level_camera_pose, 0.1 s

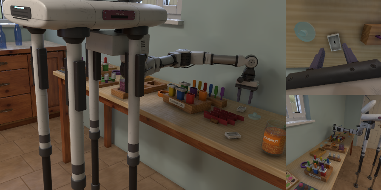R 588 481 1446, -1 100 1, -82 -1 57, 50. Base. Camera 1407, 1 31 95, 100 -4 0
R647620612499600501418499557050 B500500500

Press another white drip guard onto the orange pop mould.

hold
